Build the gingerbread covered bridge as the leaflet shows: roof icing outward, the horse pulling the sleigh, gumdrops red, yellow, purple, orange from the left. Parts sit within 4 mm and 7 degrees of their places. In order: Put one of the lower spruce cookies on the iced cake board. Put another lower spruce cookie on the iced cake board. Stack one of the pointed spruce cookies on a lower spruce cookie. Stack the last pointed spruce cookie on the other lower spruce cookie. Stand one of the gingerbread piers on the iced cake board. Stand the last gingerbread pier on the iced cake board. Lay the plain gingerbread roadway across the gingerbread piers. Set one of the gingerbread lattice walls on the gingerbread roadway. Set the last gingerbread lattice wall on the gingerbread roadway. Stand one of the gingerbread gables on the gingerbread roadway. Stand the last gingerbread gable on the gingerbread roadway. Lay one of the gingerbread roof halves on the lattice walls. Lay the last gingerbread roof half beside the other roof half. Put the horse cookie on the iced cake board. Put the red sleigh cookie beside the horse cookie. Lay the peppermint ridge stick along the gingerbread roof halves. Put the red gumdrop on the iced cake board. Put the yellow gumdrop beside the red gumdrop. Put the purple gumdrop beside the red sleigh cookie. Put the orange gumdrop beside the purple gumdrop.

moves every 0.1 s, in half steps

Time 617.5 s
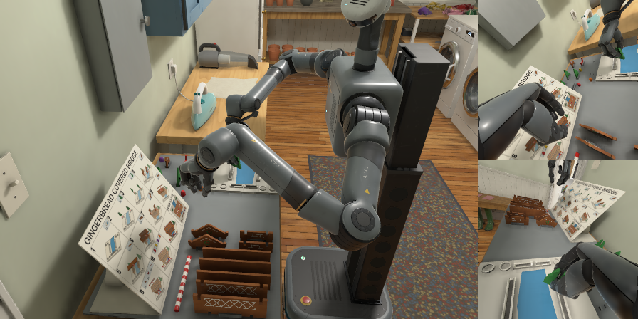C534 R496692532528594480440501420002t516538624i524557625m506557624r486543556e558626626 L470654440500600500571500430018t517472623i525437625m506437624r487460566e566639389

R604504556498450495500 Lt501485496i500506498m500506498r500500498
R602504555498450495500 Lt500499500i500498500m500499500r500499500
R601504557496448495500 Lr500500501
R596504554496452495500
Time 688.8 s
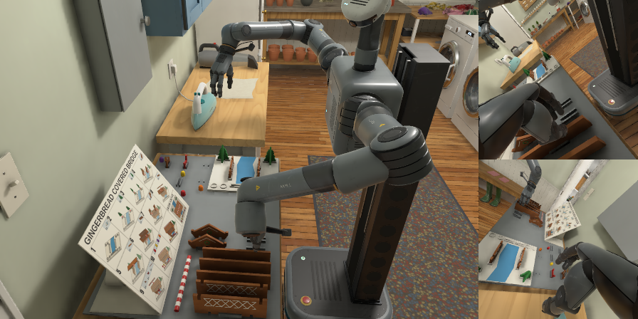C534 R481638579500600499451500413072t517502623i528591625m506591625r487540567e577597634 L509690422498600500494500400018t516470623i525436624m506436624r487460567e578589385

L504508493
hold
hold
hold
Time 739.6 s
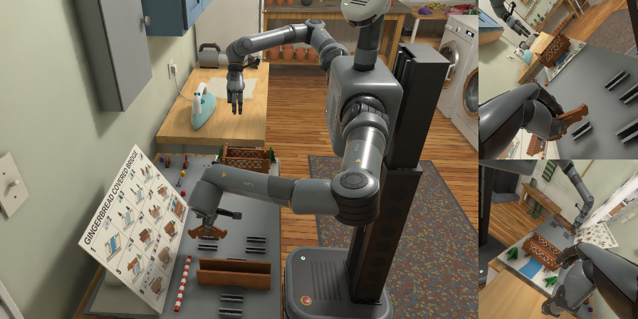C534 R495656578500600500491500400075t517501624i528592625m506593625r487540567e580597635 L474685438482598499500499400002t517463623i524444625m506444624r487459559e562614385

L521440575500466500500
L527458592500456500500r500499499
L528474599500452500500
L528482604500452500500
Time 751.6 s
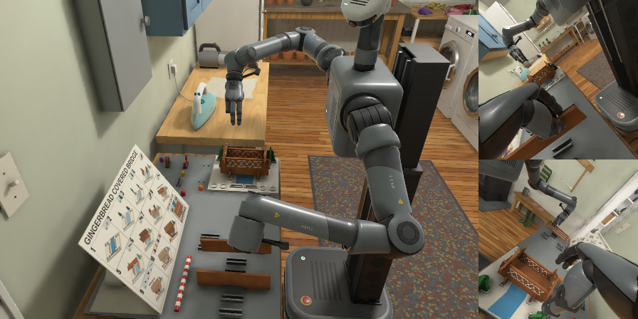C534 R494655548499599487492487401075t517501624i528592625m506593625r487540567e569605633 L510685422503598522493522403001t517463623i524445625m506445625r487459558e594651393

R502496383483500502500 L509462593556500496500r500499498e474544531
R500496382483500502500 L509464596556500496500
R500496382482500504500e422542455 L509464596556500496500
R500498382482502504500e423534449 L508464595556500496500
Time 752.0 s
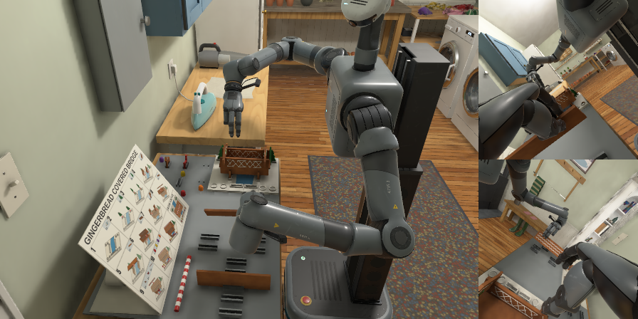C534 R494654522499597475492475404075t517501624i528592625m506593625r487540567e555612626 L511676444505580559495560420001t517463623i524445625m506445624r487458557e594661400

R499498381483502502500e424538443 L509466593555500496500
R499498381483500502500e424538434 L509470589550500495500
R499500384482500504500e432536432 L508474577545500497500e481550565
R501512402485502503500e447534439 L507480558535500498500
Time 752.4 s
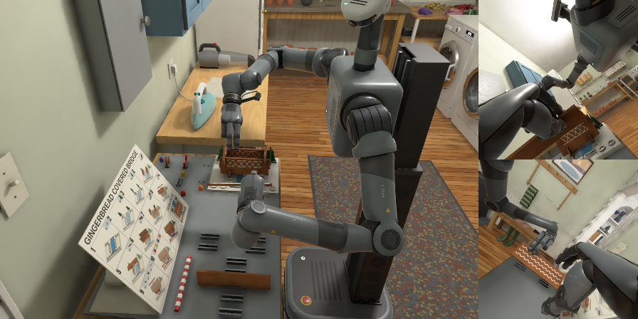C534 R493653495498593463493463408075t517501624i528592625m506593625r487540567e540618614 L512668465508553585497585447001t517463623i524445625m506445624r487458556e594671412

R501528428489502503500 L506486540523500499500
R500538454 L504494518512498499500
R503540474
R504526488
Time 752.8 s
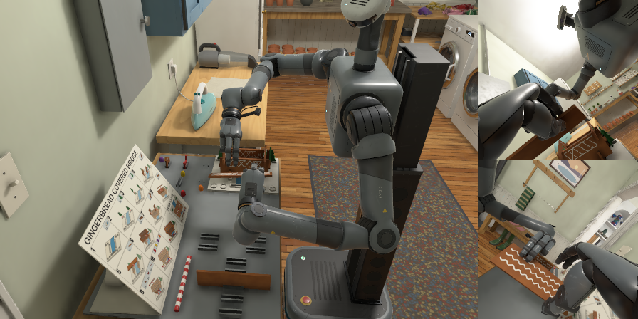C534 R493659483497591458493458409075t517501624i528592625m506593625r487540567e535623607 L512666470508543590498590457001t517463623i524445625m506445624r487458556e595674417

hold
hold
R504502500500500500500
R503502499
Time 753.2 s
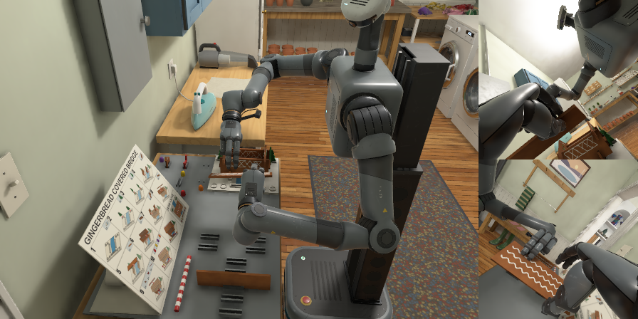C534 R493661483497591458493458410075t517501624i528592625m506593625r487540567e535624607 L512666470507543590498590457001t517463623i524445625m506445624r487458556e595674417

R503502499
R504502497500500500500
R504510493497498496500
R503520486494496494500
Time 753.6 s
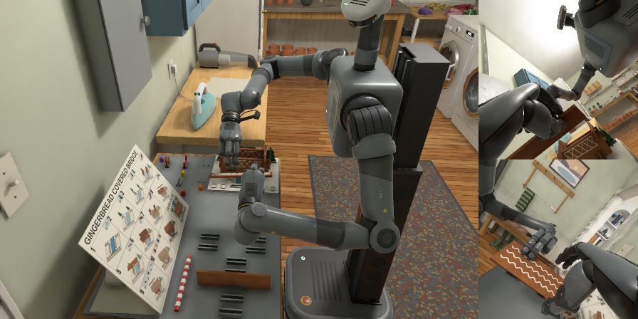C534 R493661483498590457493457410075t517501624i528592625m506593625r487540567e535625606 L512666470507543590498590457001t517463623i524445625m506445624r487458556e595674417

R503526481494496494500
R502526483496498495500
R503524486
R507522488t500502500i500499500m500498500
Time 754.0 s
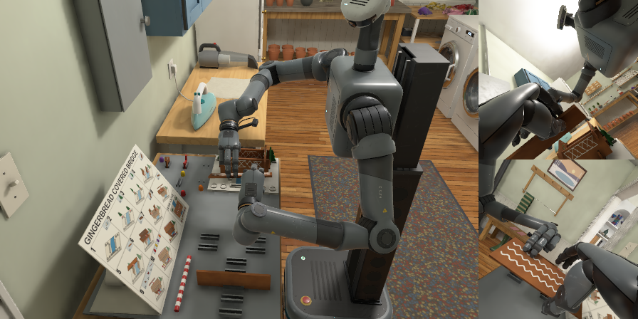C534 R493667479502589454493454411075t517501624i528592625m506593625r487540567e534630603 L512666470507543590498590457001t517463623i524445625m506445624r487458556e595674417

R507516492500500500500t500504500i500497500m500495500 L504500502
R505510496t500504500
Rt500504500i500497500m500495500
Rt500504500i500497500m500495500
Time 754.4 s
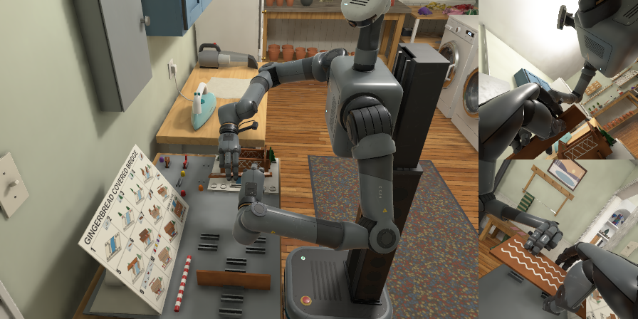C534 R493669478503589454493454411066t517506624i527588625m506587625r487540567e534631602 L512666470507543590498590457001t517463623i524445625m506445624r487458556e595674417

Rt500504500i500497500m500495500
Rt500504500i500497500m500495500
Rt500504500i500496500m500495500 Li499514494r500499500
Rt500499500m500499500
Ri500496500 Lt502484495i499510496m500507497
Ri500496500 Lt501495499i500503499m500502499
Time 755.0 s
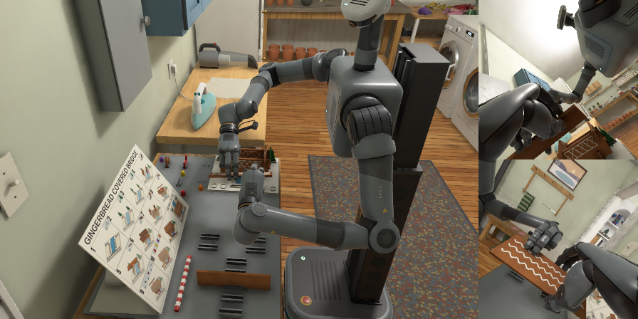C534 R493669478503589454493454411059t517508624i527583625m506583625r487540567e534631602 L512666470507543590498590457001t517463624i524445625m506445624r486457556e595674417

Ri500496500 Lt500501500i500499500m500499500r500501500
Rt500505500i500499500m500497499 Li500499500m500499500
Rt500514499i500496499m500494498r500500498 Lt500501500i500498500m500498500
Rt501522498i499492499m500490498r500500497 Lt500502500i500498500m500498500
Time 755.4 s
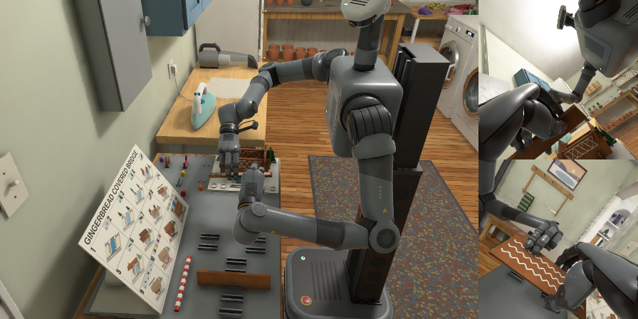C534 R493669478503589454493454411056t517509624i527581625m506581624r487540566e534631602 L512666470507543590498590457006t517465624i524443625m506443625r487458556e595674417

Rt501522498i499491499m500490498r500500497 Lt500505499i501493499m500494499r500500502
Rt502522497i499488499m500488498r500500497 Lt500509500i501491500m500492500r500501505
Rr500500497 Lt500506500i501493500m500493500r500502506
Rm500488498r500500497 Lr500501506
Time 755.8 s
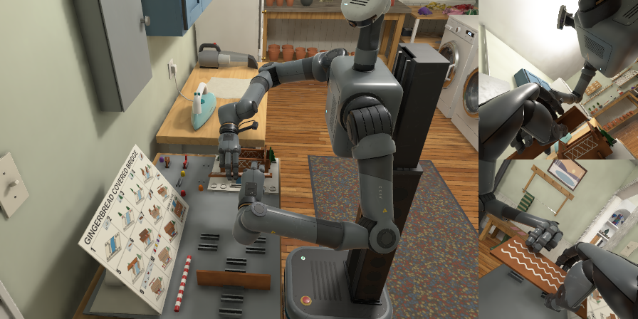C534 R493669478503589454493454411053t517511624i527580625m506580624r487540562e534631602 L512666470507543590498590457021t517472624i525434625m506436625r487459561e595674417

Rt502522497r500500497 Lr500500505
hold
Rr500501497 L504500497r500500502
L503494481
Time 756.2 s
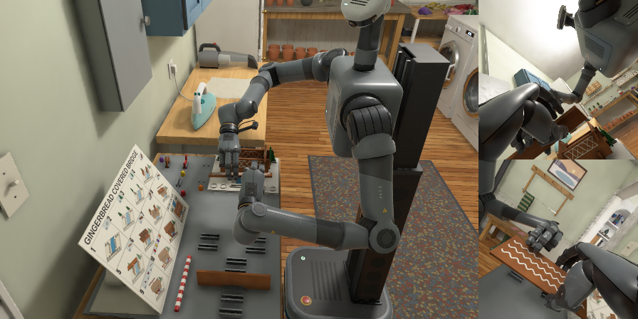C534 R493669478503589454493454411053t517511624i527580625m506580624r487540559e534631602 L512666470507543590498590457022t517473624i525433625m506434625r487459566e595674417

R505500503 L498486465t500499500i500501500r500500501
R506498519r500501499 L493478453496500500500t500494499i500504499m500503499r500500499
R507498542497500501500 L488478446487500500500t500498500i500502500m500502500r500500501
R508498573496502503500e539508546 L476500435474500502500t501493498i500504499m500503499r500500499
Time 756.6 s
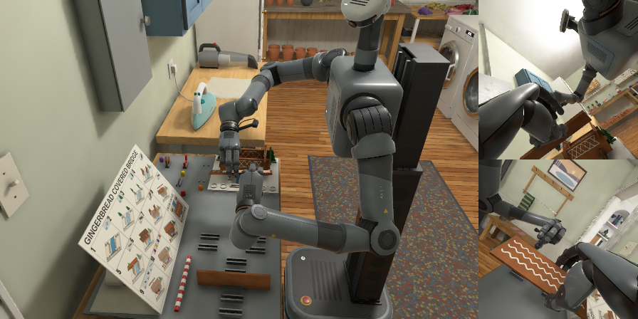C534 R493668482503588453493453412053t517511624i527580625m506580624r487542557e537631606 L510662460507547588498588453017t517469623i525436624m506436624r487460566e593672413

R511496597494502503500e554506559 L464524424460500503500t500501500i500500501m500500501r500500501
R512494609494502503500e565508560 L460536419454500505500i500499500
R511494613494500503500e571512554 L458538418452500504500
R512494616494500503500e573510546 L458538418452500504500e430448457
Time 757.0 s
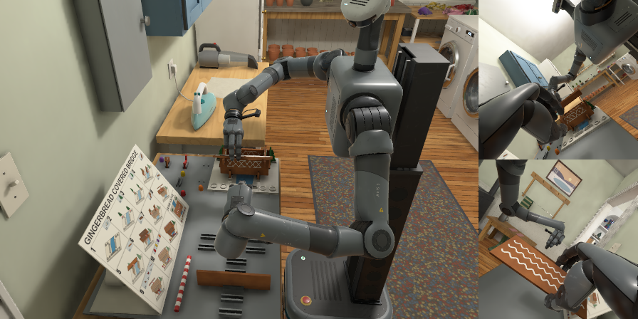C534 R495667502499586449493450414053t517511624i527580625m506580624r487542557e553631621 L502668444506569572496572431017t517469623i525436625m506436625r487460567e583663402

R511494618494502503500e571506541 L456538417450502505500e434432450
R511494618492502502500e565502531 L459540416450500505500e436434459
R511498613492500502500 L459540416451500506500
R509514596495500502500 L458540418451500506500
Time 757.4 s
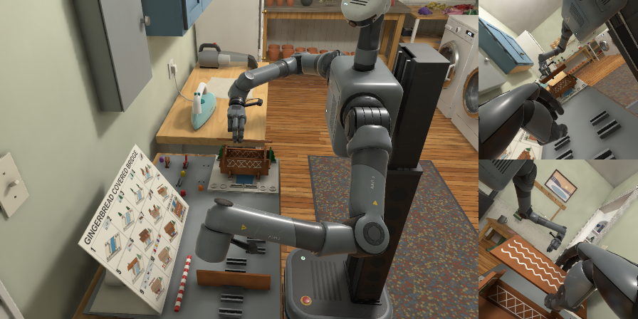C534 R497666531496583444493444418053t517511624i527580625m506580624r487542557e571629631 L491678422504592538494538408018t517470623i525436624m506436625r487460567e574651393

R506534574496500500500 L459540421451500506500
R503542540 L462540427454500505500
R502540513 L468538437460500506500
R502526501 L481534460473500504500
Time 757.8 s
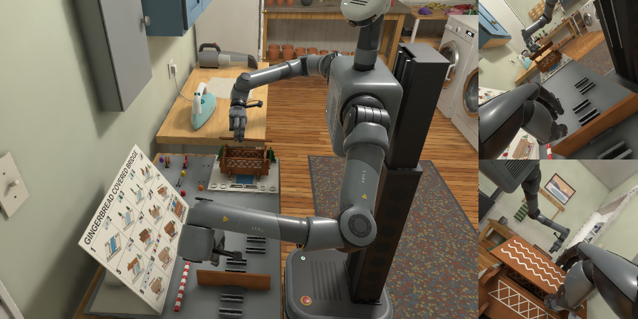C534 R497673540496581442493442419053t517511624i527580625m506580624r487542557e577633631 L482686404502600506493506400018t517470623i525435624m506436625r487460567e566644392

L493532483487500502500
R504500500 L500520496
hold
L505502503499500502500
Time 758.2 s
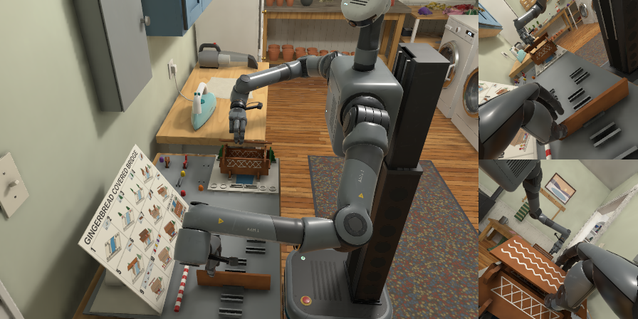C534 R497675540496582442493442419053t517511624i527580625m506580624r487542557e576633631 L480690401501600500493500400018t517470623i525435624m506436625r487460567e564644392

hold
L504502502500500500500
hold
hold
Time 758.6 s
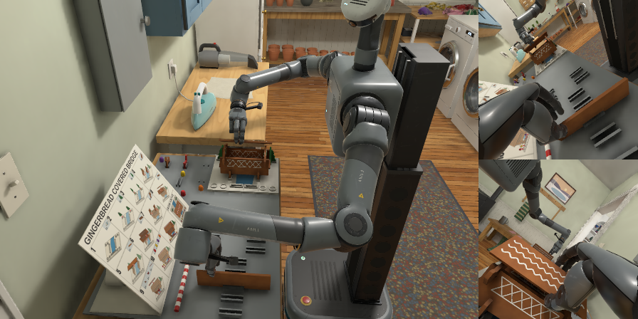C534 R497675540496582443493442419053t517511624i527580625m506580624r487542557e576633631 L480690402501600500493500400018t517470623i525435624m506436625r487460567e564644392

hold
hold
L506500501
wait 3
R502502501
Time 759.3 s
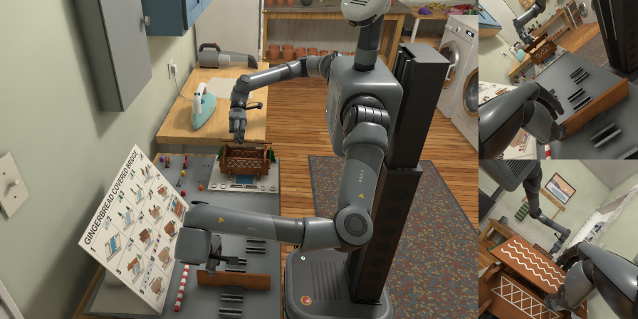C534 R497675540496582443493442419053t517511624i527580625m506580624r487542557e576633631 L481690402501600500493500400018t517470623i525435624m506436625r487460567e565644392

R502506501
R502510501500498500500e474512488
R502510501
R502510501
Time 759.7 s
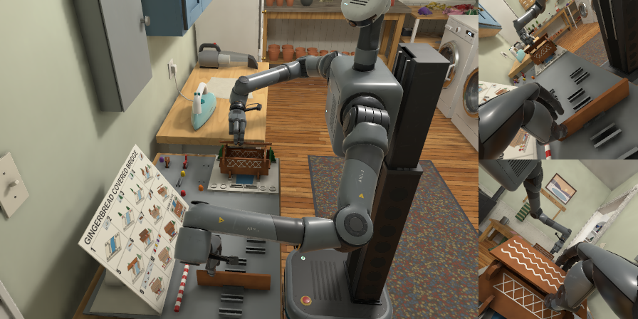C534 R497677540497582442494442419053t517511624i527580625m506580624r487542557e576633631 L481690402501600500493500400018t517470623i525435624m506436625r487460567e565644392

R502510501498500499500
R504510502
R504510502t503522497r500501500
R502508501
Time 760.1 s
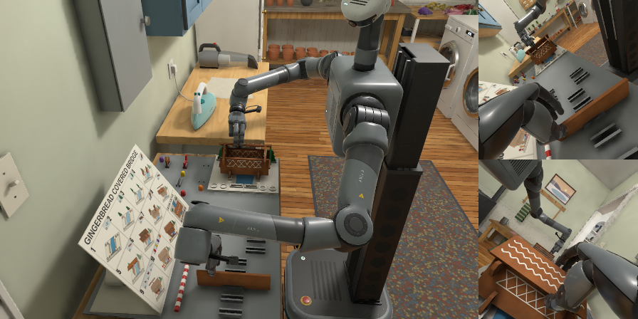C534 R497679540497581442494442419053t517511624i527580625m506579624r486542557e575635630 L481690402501600500493500400018t517470623i525435624m506436625r487460567e565644392

hold
hold
L519490499
L536480497
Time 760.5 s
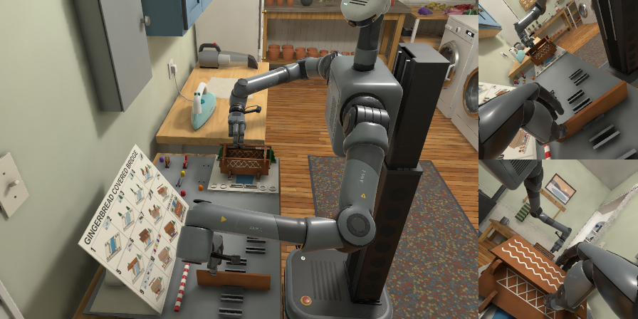C534 R497679540497581442494442419053t518511624i527580625m506579624r486543557e575635630 L483689402501600499493500400018t517470623i525435624m506436625r487460567e566644392

L567484493
L595494492
L605498491502498501500
L598502492
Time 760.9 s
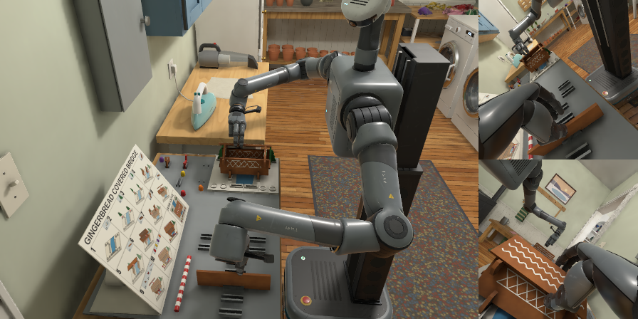C534 R497679540497581442494442419053t518511624i527580625m506579624r486543557e575635630 L502687400500600499493499400018t517470623i525435624m506436625r487460567e584643388

L569514494
L538522498
L516518500
hold
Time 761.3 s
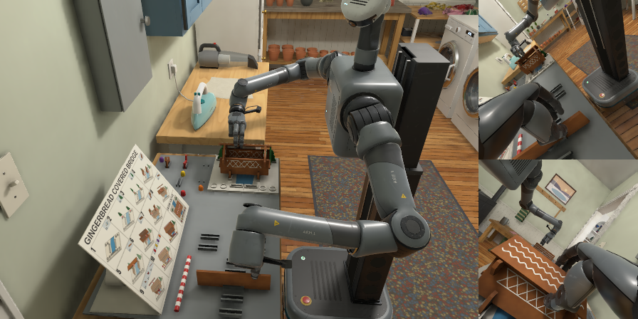C534 R497679540497581442494442419053t518511624i527580625m506579624r486543557e575635630 L509690399500600500493500400018t517470623i525435624m506436625r487460567e594644388

hold
hold
hold
L502514501
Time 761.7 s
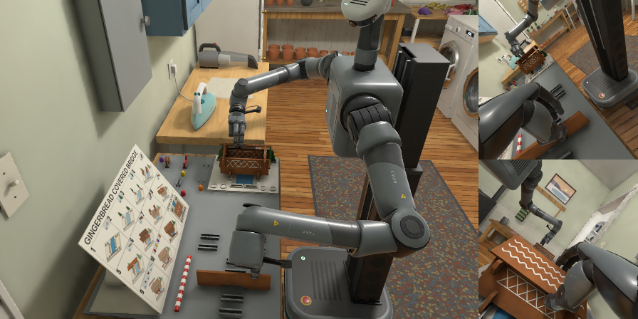C534 R497679540497581442494442419053t518511624i527580625m506579624r486543557e575635630 L509690399500600500493500400018t517470623i525435624m506436625r487460567e593644388

L500526500
L502530501e470504500
L504528502t500498500i500502500m500504499
L504518500t500496500i500504500m500506499
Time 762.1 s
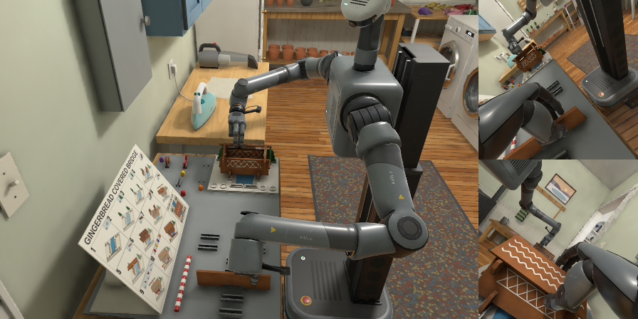C534 R497679540497581442494442419053t518511624i527580625m506579624r486543557e575635630 L508696399500600500493500400015t517469623i525436624m506438625r487460567e593645389

Rt501522497 L502510501i500504500
L502504501t500496500i500505500m500505500
Lt500497500i500505500m500504500
Lt500497500i500505500m500504500
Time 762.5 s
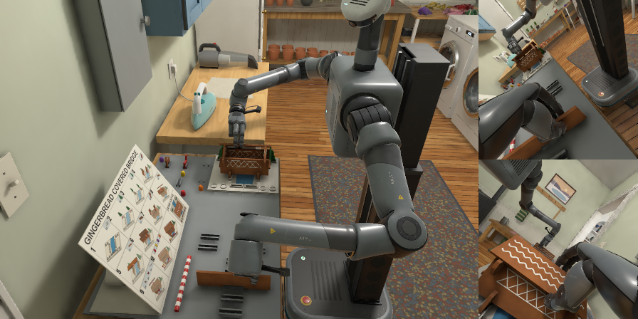C534 R497679540497581442494442419053t517511624i527580625m506579624r486543557e575635630 L508697399500600500493500400006t517465623i524442625m506444625r487460567e593645389

Lt500501500i500505500m500499500
Li500505500m500499500
L504502500t501496499i500501499m500503499
Lt501486496i500504498m500507497r500500497
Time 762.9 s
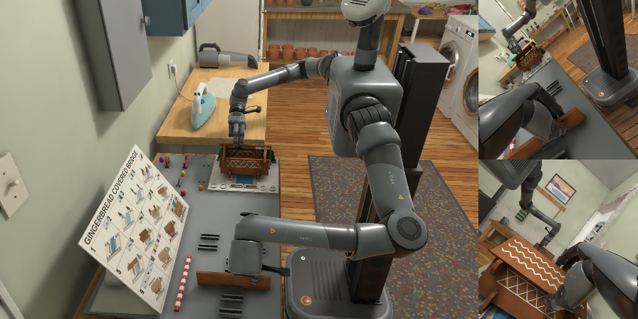C534 R497679540497581442494442419053t517511624i527580625m506579624r486543557e575635630 L508697399500600500493500400004t517466623i524445625m506445624r487460567e593645389

Lt502479493i499507497m500510496
Rt500517498i500492499m500492498 L504498500t502479492i499509496m500509495r500500497
Rt500506500i500497500m500497500 L504484500i499510496m500510495r500500497
Rt500499500i500501500m500501500 L504468502503500499500t503481493r500500497
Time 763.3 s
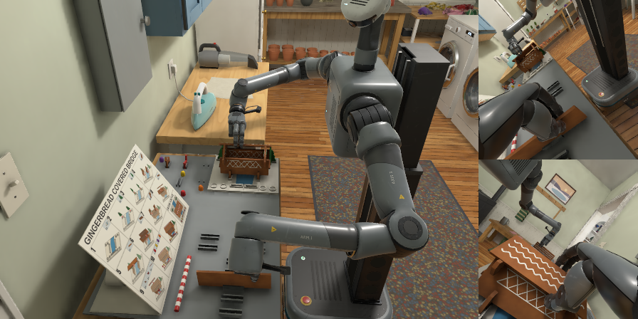C534 R497679540497581442494442419054t517510624i527580625m506580625r486543557e575635630 L508694399500600500493500400001t516463623i524445624m506445624r487460563e593645389

Ri500501500m500501500 L505460521514500499500r500500497
Rt500499500i500502500m500502500 L505458541528500499500r500500497
Rt500499500i500502500m500502500 L507464567543500496500
Rt500495500i501506500m500506500r500499501 L508468586557500495500r500499497
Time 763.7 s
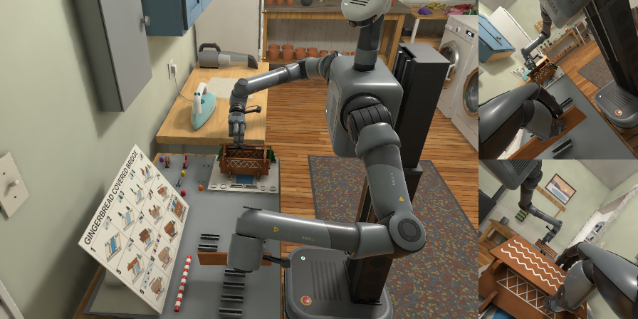C534 R497679540497581442494442419060t517507624i527583625m506583625r486543557e575635630 L509685412502597525494525403001t517463623i524445624m506445624r487460559e593647390

Rt500491500i501509500m500509500r500499505 L509468593562500495500
Rt500494500r500498506 L509468596564500496500
Rt500498500r500498506 L509470596565500494500r500499499
Rt500501500i500501500r500499505 L509470596565500494500e478552545
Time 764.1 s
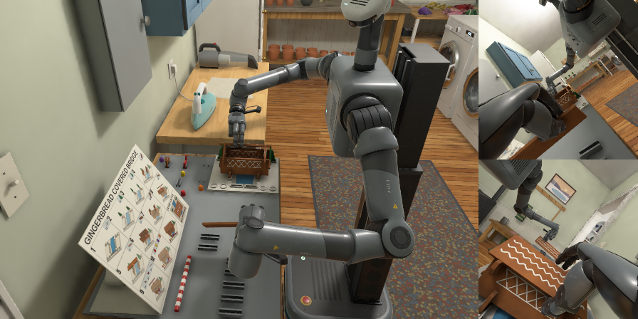C534 R497679540497581442494442419074t517501624i528592625m506591625r487540564e575635630 L510678434506574567496567426001t517463623i524445625m506446624r487458557e592658397

L508472598564500496500e482554550
R504500502t500501500r500500502 L508474598564500496500e484558559
R505486512 L509474596562500495500e484556567
R506468519502500501500 L509476589556500496500e483550568
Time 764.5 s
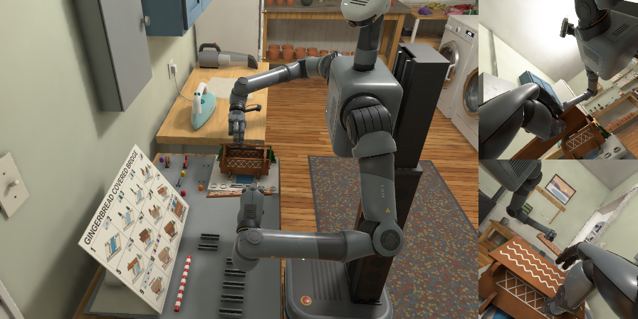C534 R497677542497581442494442419073t517502624i528592625m506591625r487540566e576634631 L512670456508536593499593464001t517463623i524445625m506446624r487458557e594669410

R504448509 L508482568544500499500e483538557
R503432486503500499500t500499500i500501500m500501500 L507488547530498498500
R500432450510500499500 L504494522517498498500
R498442419516502500500e430478482
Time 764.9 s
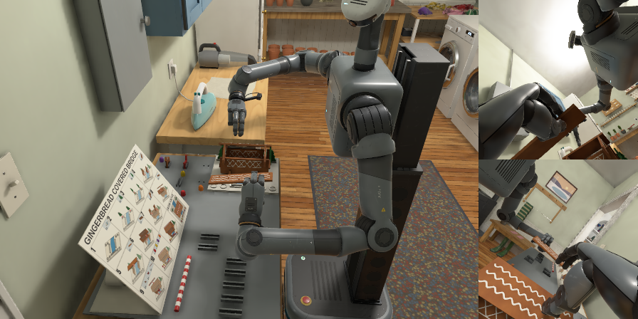C534 R497663536498585447493447416075t517501624i528592625m506592625r487540566e574628632 L512667466507517598500599483001t517463623i524445625m506446624r487458557e595675419

R495456400518502501500e412478473 L502502496500500500500
R496472391521502500500
R495480388522502501500
R496482386521500500500
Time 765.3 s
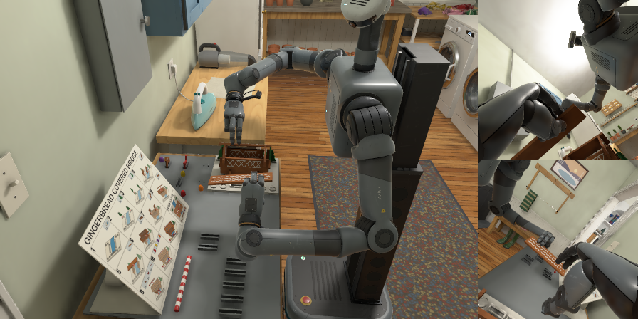C534 R495657512498592461493461408075t517501624i528592625m506592625r487540566e556621626 L512667465507518598500598482001t517463623i524445625m506446624r487458557e595675419

R497482384521500500500
R495482383522502501500
R495482383522502501500e401476397
R497486387521502500500e415472392
